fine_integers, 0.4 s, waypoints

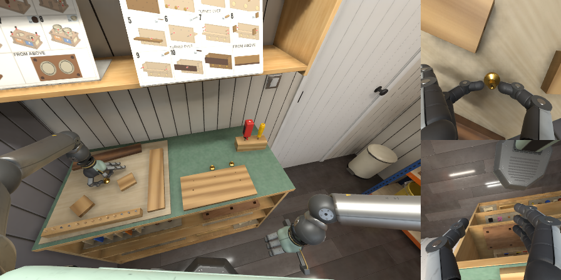R 257 -279 903, -1 0 -100, -18 98 0, 83, tips 0 -51 145, 23 50 147, 0 50 146, -23 50 147. L 515 581 892, 0 -2 -100, -87 50 -1, 22, tips 0 21 129, 23 -101 131, 0 -19 131, -23 -100 131. Base. Head 2 47. Camera 135 4 1642, 68 3 -73, 4 -100 0
25672,-27939,90349,2852,-31198,-26,8337,0,-5129,14526,2303,4962,14662,0,4978,14644,-2303,4961,14671,51546,58143,89246,15668,-27129,207,2249,0,2105,12874,2303,-10109,13059,0,-1914,13051,-2303,-10020,13136,0,0,0,403,8199

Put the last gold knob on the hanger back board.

25598,-27925,90375,2833,-31200,-128,8348,0,-5090,14484,2303,4964,14645,0,4962,14670,-2303,4963,14654,51528,58195,89301,15690,-27156,212,1996,0,1905,12874,2303,-10364,12810,0,-1714,13051,-2303,-10220,12936,8,-39,0,378,8202
